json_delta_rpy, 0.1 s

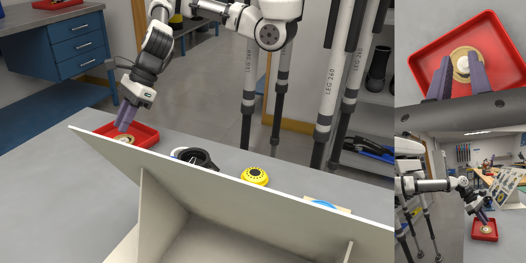R 735 -141 56, 55 -14 -83, -26 -97 -1, 22. Camera 1105 471 462, -62 -58 -53, -67 74 -3

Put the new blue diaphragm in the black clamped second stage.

{"arm": {"position": {"x": -2.3, "y": 12.9, "z": 14.7}, "rotation": {"roll": 0.0, "pitch": -0.1, "yaw": 2.5}, "grip": 0.34}}
